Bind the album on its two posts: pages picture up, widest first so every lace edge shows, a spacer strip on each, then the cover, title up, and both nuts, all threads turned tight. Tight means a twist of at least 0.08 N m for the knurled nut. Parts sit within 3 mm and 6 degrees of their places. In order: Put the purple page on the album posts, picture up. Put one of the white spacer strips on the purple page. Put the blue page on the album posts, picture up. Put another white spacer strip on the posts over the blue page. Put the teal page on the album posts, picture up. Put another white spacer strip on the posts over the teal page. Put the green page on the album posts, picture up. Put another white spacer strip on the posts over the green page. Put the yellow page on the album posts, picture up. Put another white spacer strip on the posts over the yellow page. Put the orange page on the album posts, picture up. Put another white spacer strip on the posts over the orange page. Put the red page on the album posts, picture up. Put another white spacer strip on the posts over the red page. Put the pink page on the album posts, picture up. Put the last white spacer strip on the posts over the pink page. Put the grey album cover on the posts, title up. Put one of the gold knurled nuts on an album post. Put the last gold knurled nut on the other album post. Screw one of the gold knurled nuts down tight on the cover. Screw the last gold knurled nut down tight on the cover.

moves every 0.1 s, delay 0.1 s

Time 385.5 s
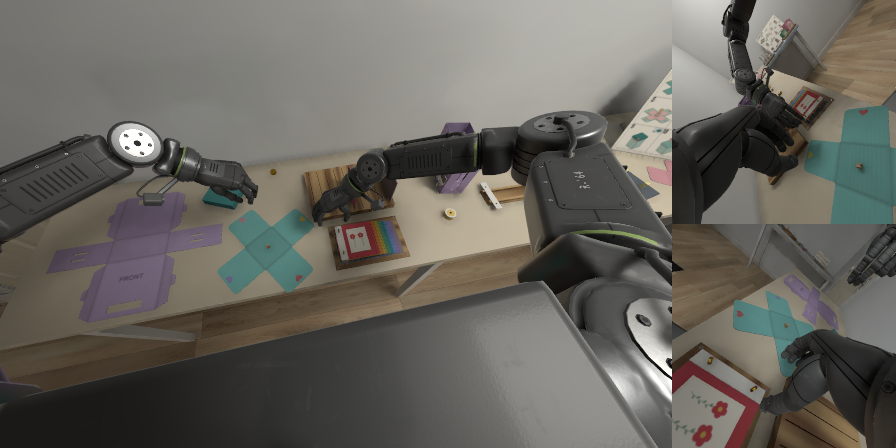C561 R499640328498600492401497485058t513505605i517575606m503575605r489577602l476578591e585566314 L449611326512599511401513495012t513473605i519448606m505448605r491466556l482467550e381563261 E488560

R519480499490519511500t500512500i500491500m500488500r500488500l500488500 L559504531498495499500e536501548
R519479499489519512500t500510500i500489500m500488500r500488500l500489500 L560504532498495500500
R519479499489519512500t500510500i500488500m500495500r500490500l500488500 L560505532498495499500
R520479499488518512500t500503500i500488500m500494500r500495500l500496500 L559505532498495499500
R521478499487517513500t500503500i500494500r500497500l500496500 L559507532498495499500e552505539
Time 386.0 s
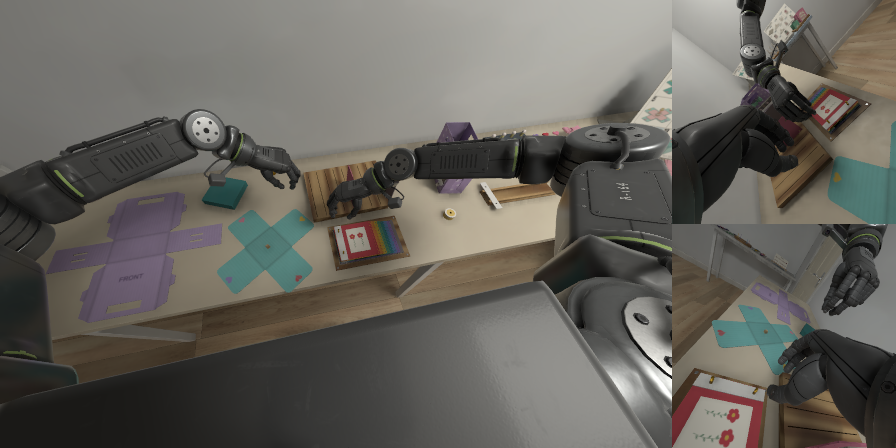C561 R505632328479596482403482513026t513521605i518561606m503557606r489557602l477560592e598565305 L472613339512599508402513488012t513473605i519448606m505448605r491466556l482467550e395564280 E488560

R522478499487516513500t500502499i500499499m500498499 L559508532498495499500e555503536
R522477499486515513500t500508498i500497499m500497499 L559510531498495499500
R523477499485514513500t500500499i500499500m500499500 L559512531499495499500
R523475499483513513500t500504499i500496500m500498500 L555515529499495499500
R524474499481511512500t501507498i500494499m500497499 L550517527499496499500
